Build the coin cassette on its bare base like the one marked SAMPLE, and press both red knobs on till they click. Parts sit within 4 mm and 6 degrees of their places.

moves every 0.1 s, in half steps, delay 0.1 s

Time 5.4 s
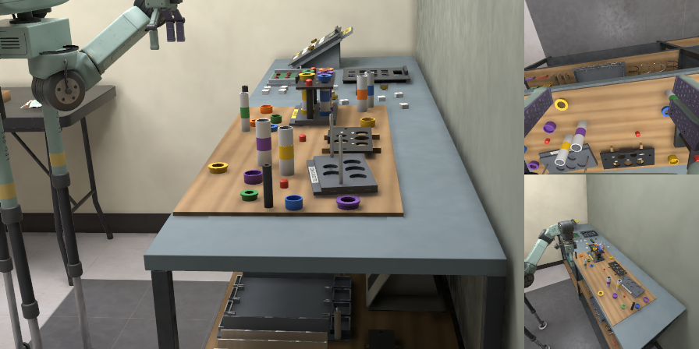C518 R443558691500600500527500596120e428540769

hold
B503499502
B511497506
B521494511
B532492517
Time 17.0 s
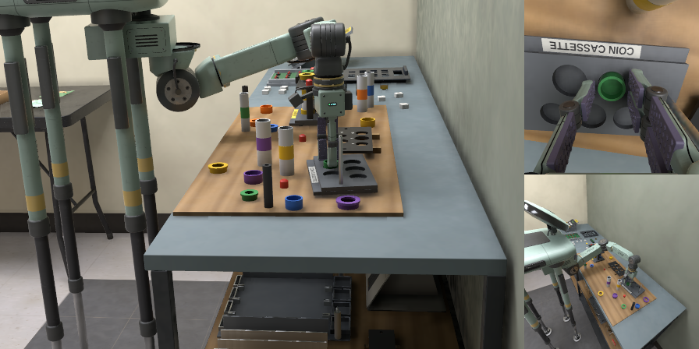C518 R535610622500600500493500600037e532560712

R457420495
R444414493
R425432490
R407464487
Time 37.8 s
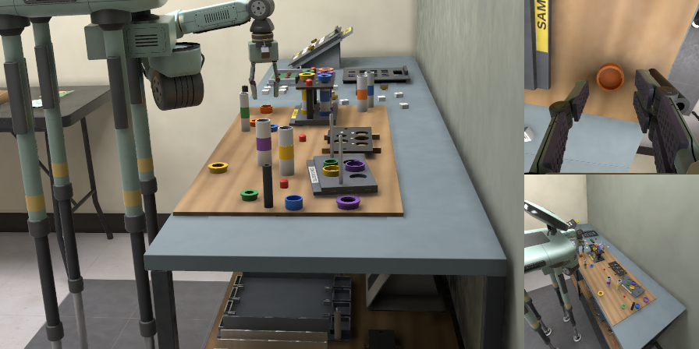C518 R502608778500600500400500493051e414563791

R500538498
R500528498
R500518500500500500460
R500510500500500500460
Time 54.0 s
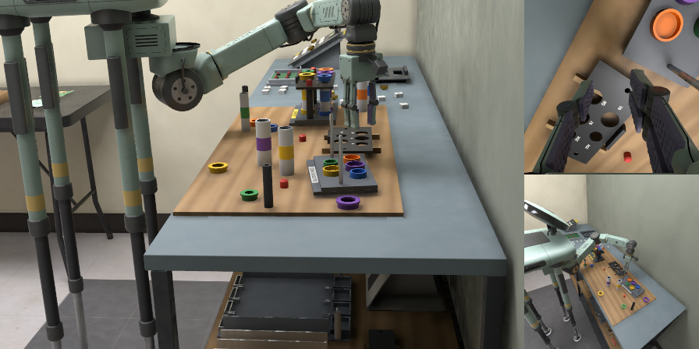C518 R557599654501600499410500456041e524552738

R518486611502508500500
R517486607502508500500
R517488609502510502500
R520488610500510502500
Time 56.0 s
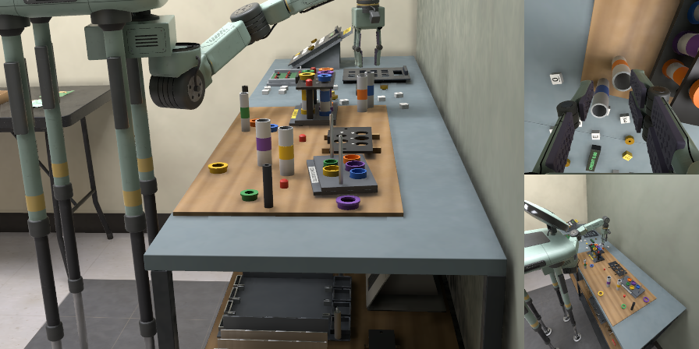C518 R577585770500600499401500489041e493556780

R509504543502504500500
R506508523
R502508512
R501506504
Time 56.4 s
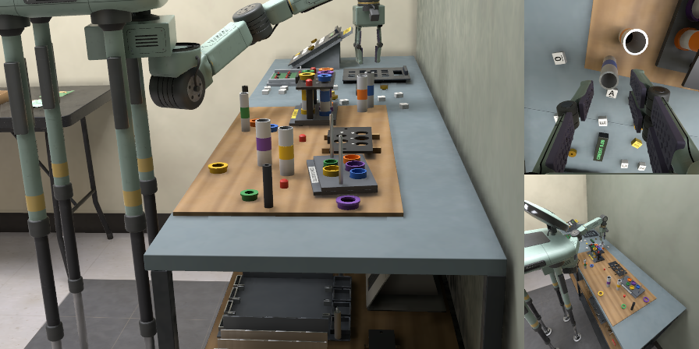C518 R579585781500600500400500492041e495557779

hold
hold
hold
R502524500
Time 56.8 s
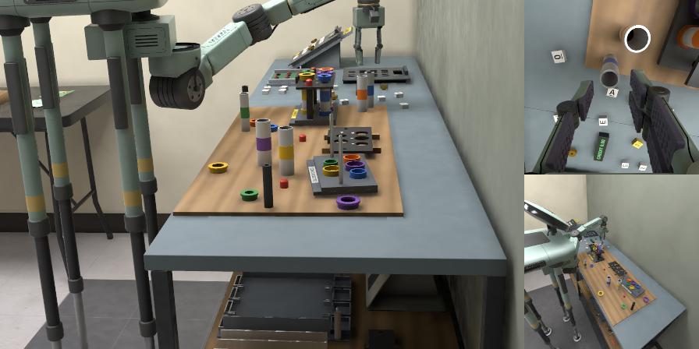C518 R579586781500600500400500492041e495557779

R502548498
R502560500e486520516
R500554500e484508513
R500538500e489504508
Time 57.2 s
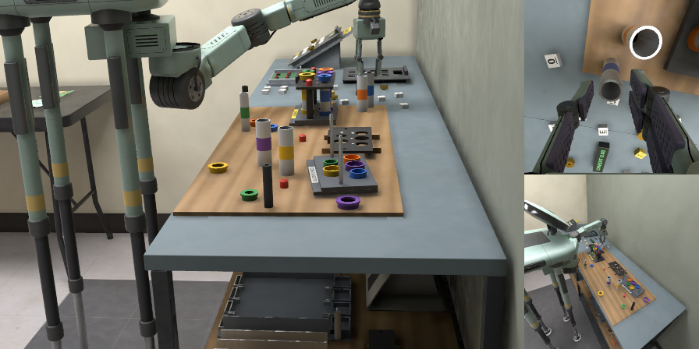C518 R579597781500600500400500492041e492561782

R500524500500502500460
R500512500
R500508500
hold
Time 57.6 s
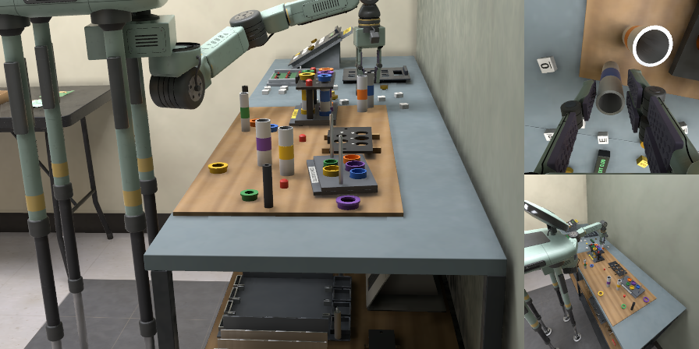C518 R579600781500600500400500493031e492561783

hold
hold
hold
hold
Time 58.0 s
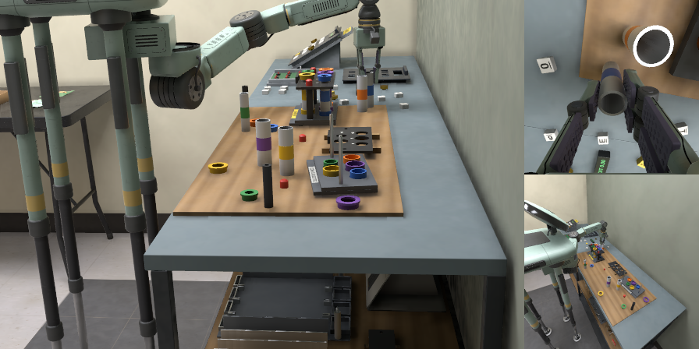C518 R579600781500600500400500493025e492562783

R500480500
R500456500
R497430494
R496414490
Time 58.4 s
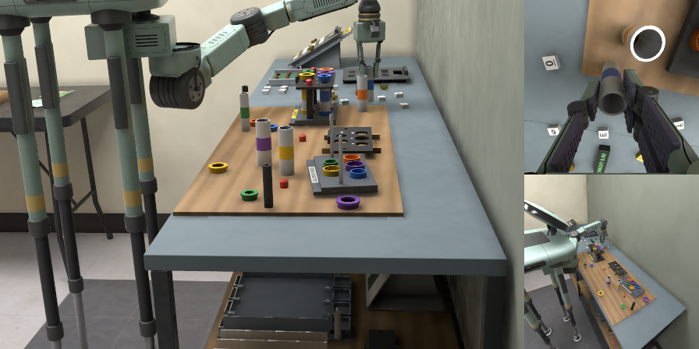C518 R579592781500600500400500493025e493558781

R497402480
R495400468
R492418449
R488444427502498500500
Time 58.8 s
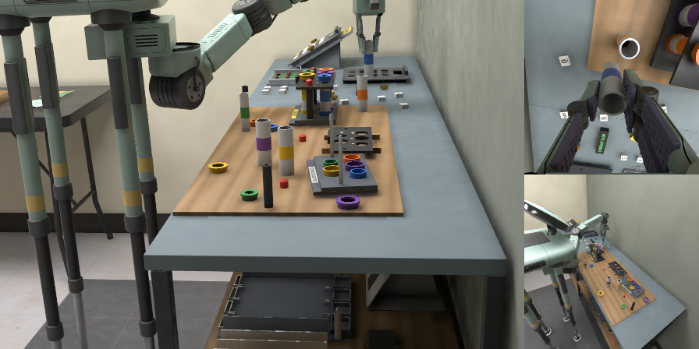C518 R578572774500600500400500493025e495548774

R485476407
R483498395502500502500
R483510393
R483512393500500500500
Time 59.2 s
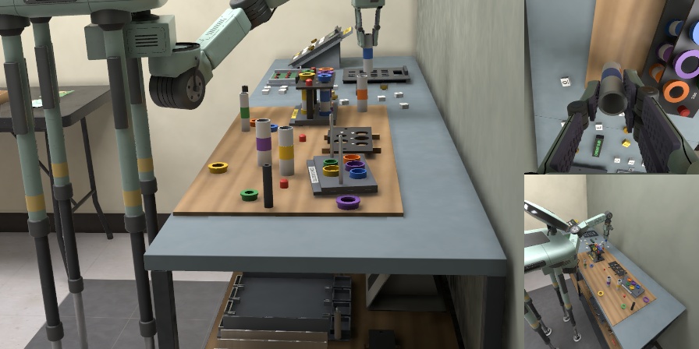C518 R575570756500600503400500493025e494545773

R483512391500500500500
R481512392
R483512391500500500500
R483510391500500500500
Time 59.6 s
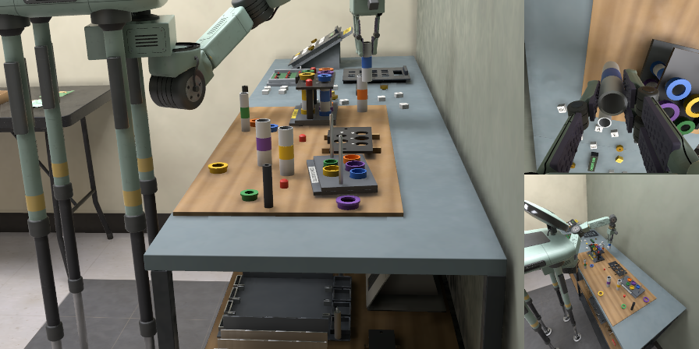C518 R571572733500600504400500492025e496544771

R483510391
R482510389502500502500
R483510393
R483510391
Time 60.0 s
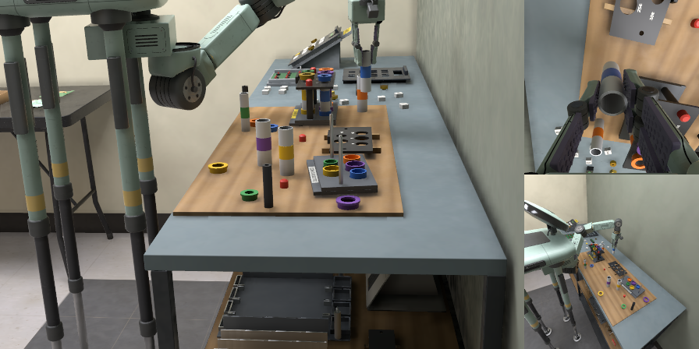C518 R567574710500600506400500492025e501541764

R481510394500500500500e543508455
R481510394e547512450
R483512391502500500500
R483510391
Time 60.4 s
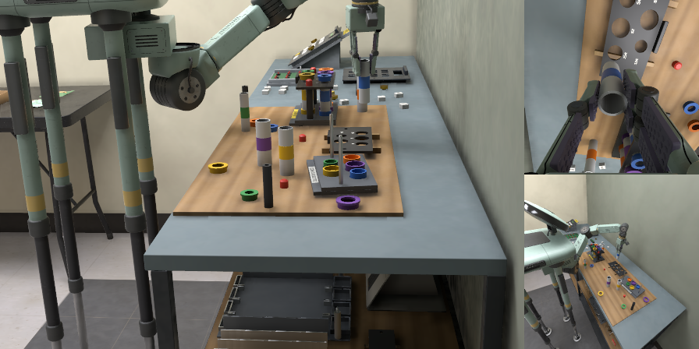C518 R563577687499600506400500492025e510542754

R483510391
R483510391500502500500
R483510395502502500500e542518422
R481510392502500500500e543522414
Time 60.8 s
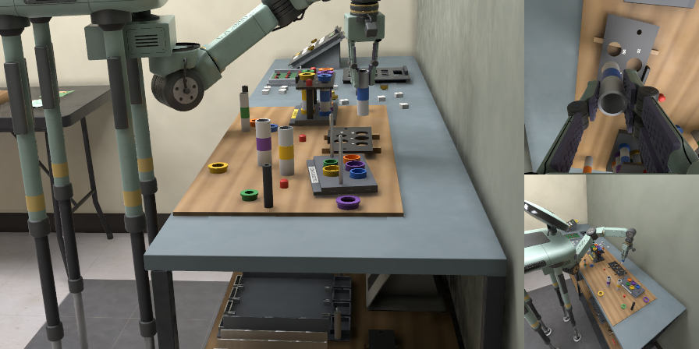C518 R559579664499600508400500493025e517540738

R483512393
R483510393502500500500
R482508389
R483510393
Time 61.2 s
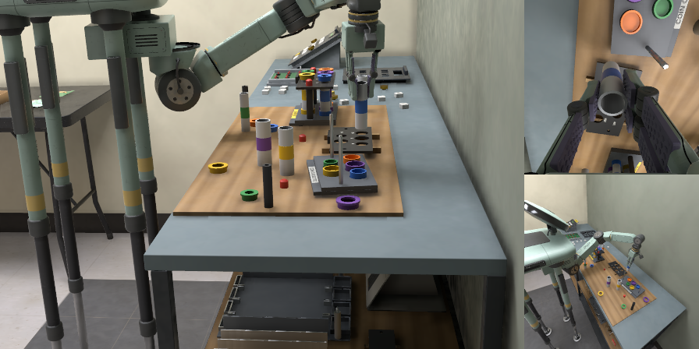C518 R555581640499599510400500493025e524543719

R481510396500500498500
R481510394502500500500
R483510397
R485510409
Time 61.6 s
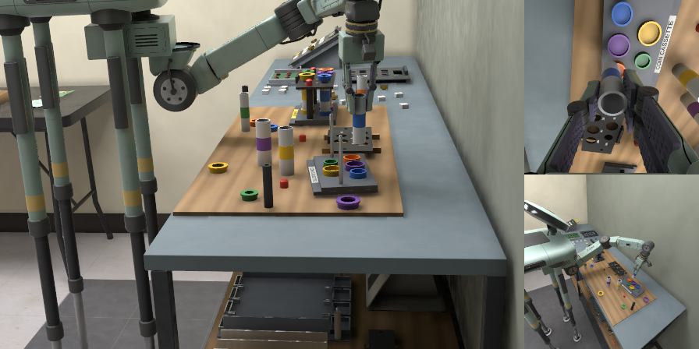C518 R550583618499599512400499493025e524545697

R488512427
R491514445500500498500
R497514466
R499512484
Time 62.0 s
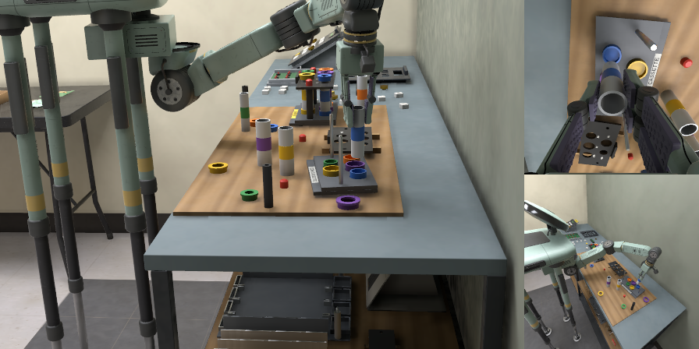C518 R548586603499599512400500493025e521548680

hold
R500502500
R500500500
hold
R500502500
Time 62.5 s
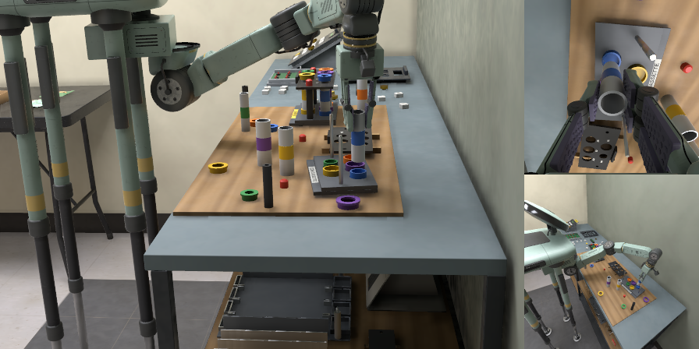C518 R548587602499599512400500493025e521548678

R502512498500500502500
R503524495501500504500
R501526496
R500520498
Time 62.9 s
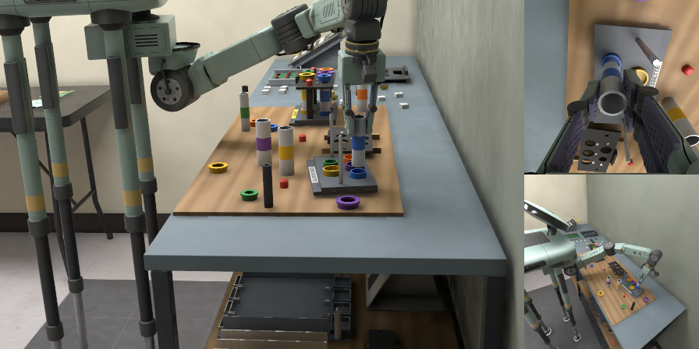C518 R548591601497599512400498493025e522551677

R500510500
R500506500
R500504498
R500504498496500501500
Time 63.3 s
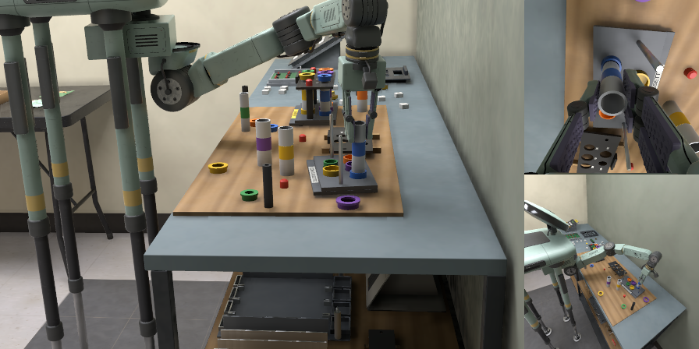C518 R548593601498599512400499493025e522551678

R501506506490500500500
R500508514484500499500
R498510514484500499500
R498508511488500500500
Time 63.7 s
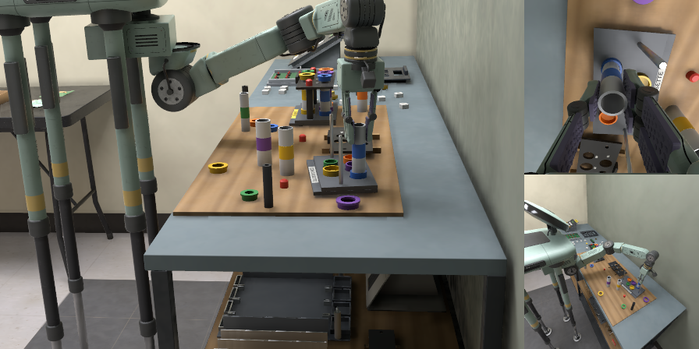C518 R548594603499600504400499493025e525551684

R499506504
hold
hold
R500502500500500500510
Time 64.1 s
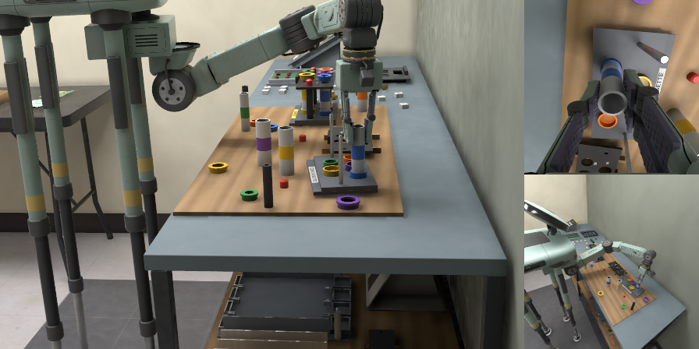C518 R548595604498600500400498493025e526552689

R500502500500500500509
hold
hold
R500488500
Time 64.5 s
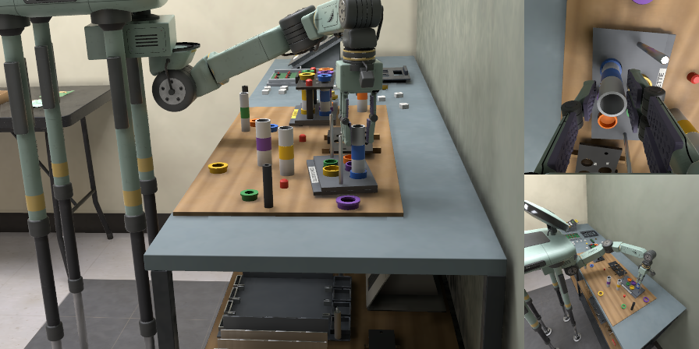C518 R548595604498600500400499493034e526552689

R500468500
R498442500500500500514
R496420503
R479426520
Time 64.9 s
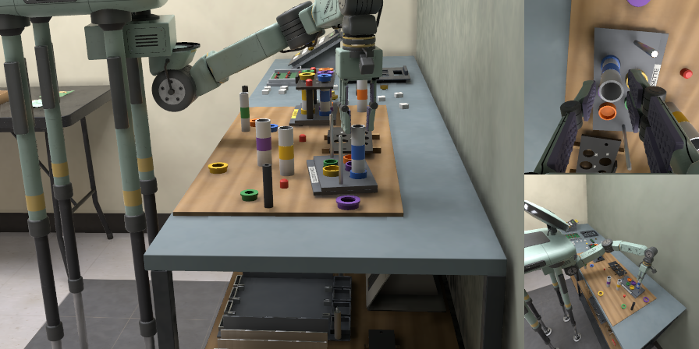C518 R548587604498600500400498493038e525549688

R449458547
R426488569
R419504576e513502591
R415510576500500500500e514514587
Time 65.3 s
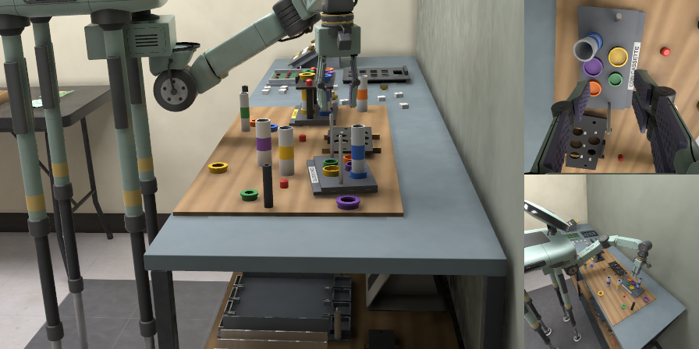C518 R534579616499600500400499493048e524543702

R415512576
R415510578
R417510576
R419512574502500502500
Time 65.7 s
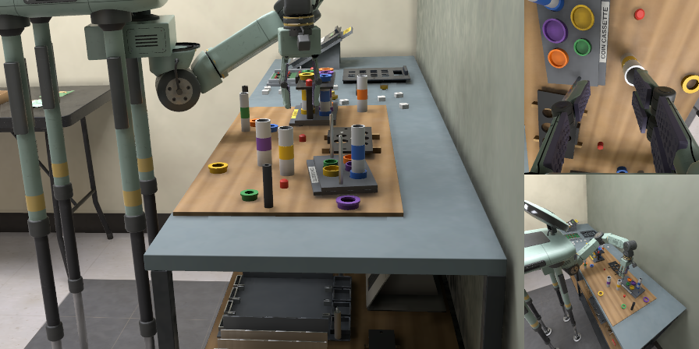C518 R519581630500600499400500493048e524544716

R422512569
R433512559
R447514547500500502500
R465516532
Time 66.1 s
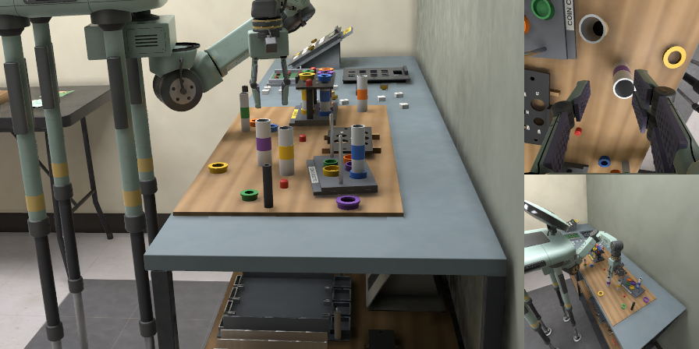C518 R502584645501600500400501493048e521543731

R481514517
R491510508
hold
R500502500
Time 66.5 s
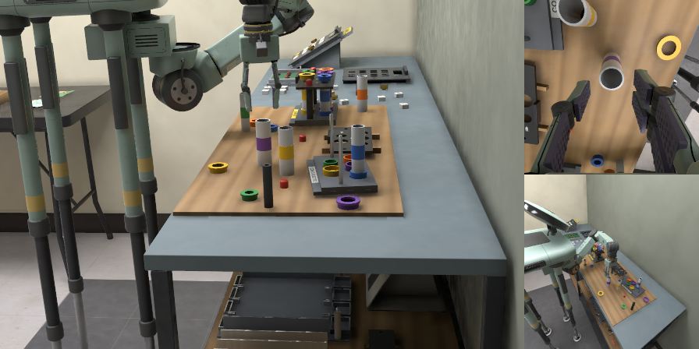C518 R500586648500600500400500493048e521544734

hold
hold
R500524498
R498548498
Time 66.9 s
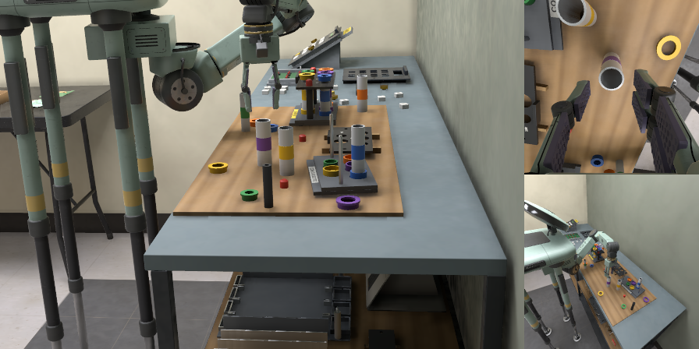C518 R500587647500600500400500493048e522544733

R500558498
R500554500
R500542500e514526498
R500524500500500498460e515528494
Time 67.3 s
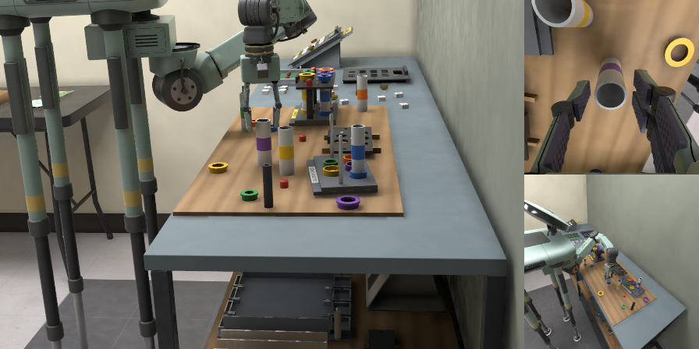C518 R500599647500600500400500493048e524549734

R500514500500500500460
R500506500500500500460
R500502500500500500460
hold
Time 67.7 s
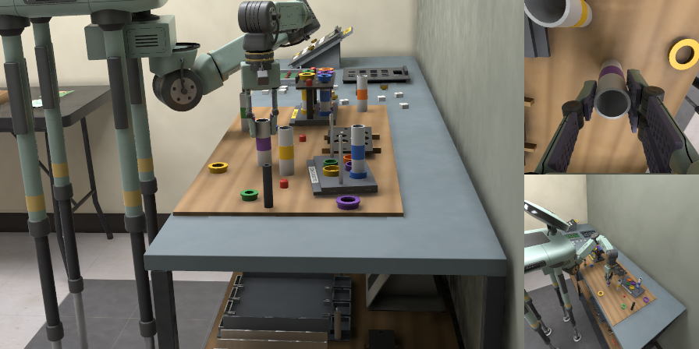C518 R500600647500600500400500493033e525552733

hold
hold
hold
R502480498
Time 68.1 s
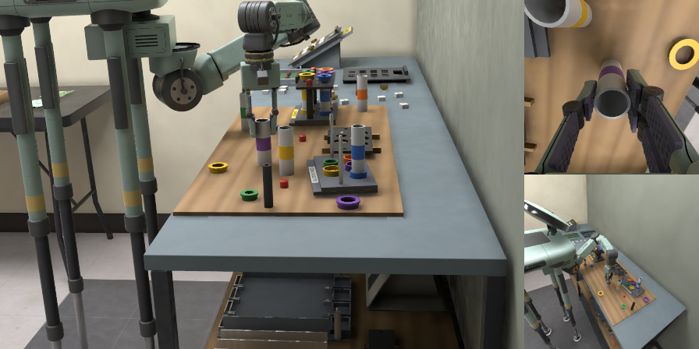C518 R500600647500600500400500493032e525552733

R505458495
R518434489502500500500
R529420481
R538410474502500500500
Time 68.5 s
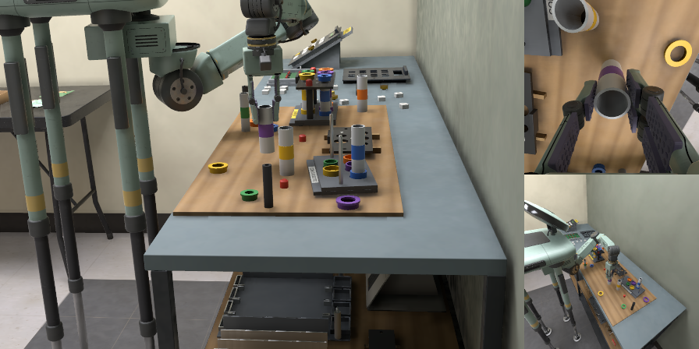C518 R503588645500600501400500493032e524547730

R544408469504500499500
R558424460506500499500
R571450452506500499500
R582484444506500499500
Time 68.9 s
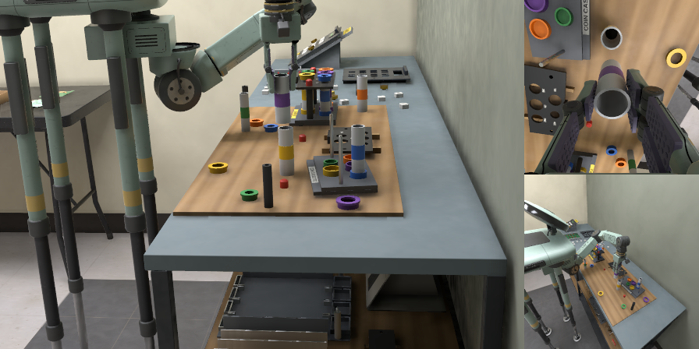C518 R513573638499600504400500493032e522541723

R588512441506500499500
R591532439506500499500
R590544441506500499500
R582548446504500497500
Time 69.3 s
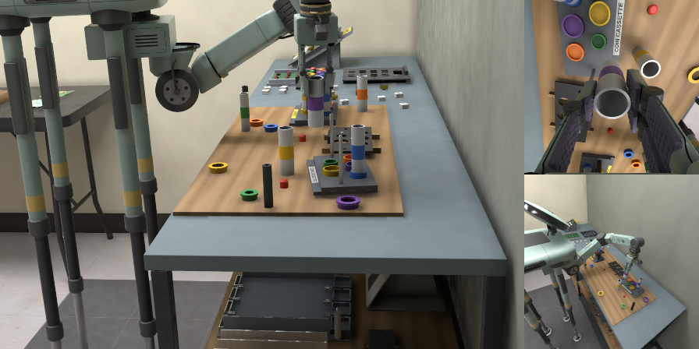C518 R531575626498600509400499493032e524542708

R575546451504500497500
R560540460504500497500
R542536471
R526528484
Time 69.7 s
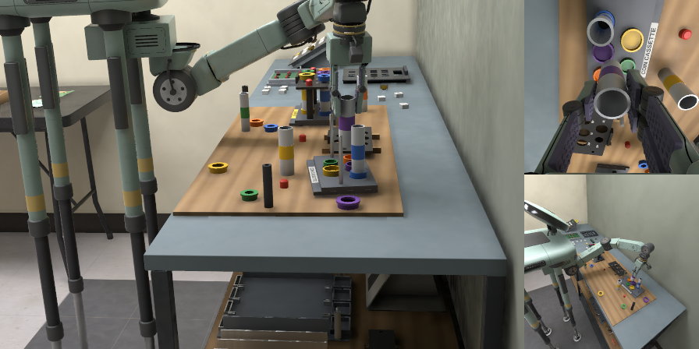C518 R545584616498599512400499493032e525548694

R513518492
R505510495
hold
hold
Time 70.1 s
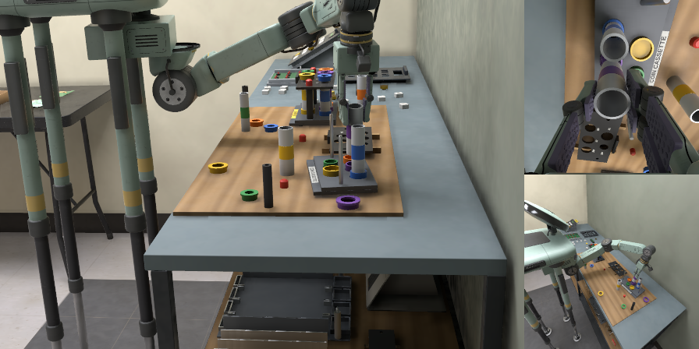C518 R548587614499599512400500493032e526550692

hold
R500512498502500502500
R502524498
R504526497
R502518500
